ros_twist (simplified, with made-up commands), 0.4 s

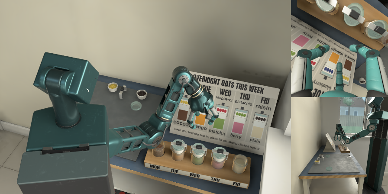R 316 -453 970, 1 -9 -100, 40 91 -8, 63, tips 0 -40 153, 34 20 153, -34 20 152. Base. Camera -588 -162 2012, 71 -5 -70, -9 -100 -2

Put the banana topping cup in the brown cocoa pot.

twist: {linear: {x: 0.176, y: 0.161, z: -0.022}, angular: {x: -0.04, y: 0.01, z: 0.64}}
gripper: {position: 0.063}
thumb: {thumb_x: 0.000, thumb_y: 0.000, thumb_z: 0.000}
index: {index_x: 0.000, index_y: 0.000, index_z: 0.000}
middle: {middle_x: 0.000, middle_y: 0.000, middle_z: 0.000}
cmd_vel: {linear: {x: 0.000, y: 0.000}, angular: {z: 0.000}}
